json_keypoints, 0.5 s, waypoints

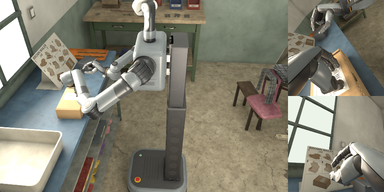R 523 -244 993, 90 3 -43, 38 -52 76, 4, tips 17 32 124, 25 60 125, 6 44 75, -13 40 66. L 526 -44 929, 1 1 -100, -7 100 1, 35, tips 17 -21 123, 26 -72 125, 6 -72 124, -15 -73 121. Base. Camera -42 1313 1981, 8 -79 -61, -100 -8 -2
{"right": {"points": [415.0, -247.0, 1044.5, 518.8, -237.4, 983.9, 527.8, -249.8, 1001.9], "thumb": [17.0, 31.8, 123.7], "index": [24.7, 60.0, 124.6], "middle": [5.6, 43.9, 74.6], "ring": [-13.1, 39.8, 66.2]}, "left": {"points": [525.3, -45.0, 1049.0, 524.3, -17.0, 929.2, 527.8, -71.4, 928.8], "thumb": [17.2, -20.8, 123.3], "index": [25.8, -72.0, 124.8], "middle": [5.6, -71.7, 124.3], "ring": [-14.9, -72.6, 121.0]}, "base": [0.0, 0.0, 0.000]}

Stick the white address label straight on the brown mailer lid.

{"right": {"points": [421.5, -250.1, 1047.9, 523.1, -238.0, 982.8, 536.1, -255.8, 1008.8], "thumb": [17.0, 22.8, 123.7], "index": [25.7, 69.6, 124.6], "middle": [5.6, 44.0, 74.2], "ring": [-13.2, 39.8, 66.3]}, "left": {"points": [523.6, -38.8, 1065.0, 523.2, -3.4, 944.9, 527.8, -74.6, 945.1], "thumb": [16.1, -10.4, 123.3], "index": [26.8, -83.9, 124.6], "middle": [5.6, -83.7, 125.0], "ring": [-15.9, -81.6, 121.0]}}
